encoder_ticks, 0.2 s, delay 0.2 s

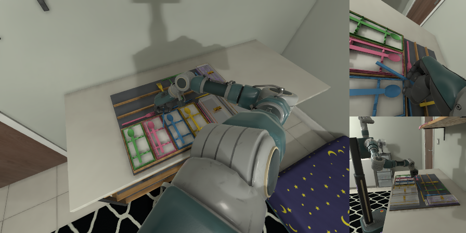R joints -33 63 20 105 86 -51 -38, 389 -396 62, 0 0 -100, 83 56 -1, 0, tips 18 37 106, 19 54 108, 7 45 64, -10 42 58, -22 41 52. Torso joints 741. Base. Head -56 55. Camera 92 -65 657, 32 -47 -82, -83 -56 0
1676,2762,2281,3247,3023,1462,1610,0,18,37,106,19,54,108,7,45,64,-10,42,58,-22,41,52,741,0,0,2048,1414,2674

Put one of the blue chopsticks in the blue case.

1565,2715,2353,3331,3072,1381,1414,0,18,39,104,19,51,106,7,45,64,-11,42,58,-21,41,52,741,0,0,2048,1416,2674
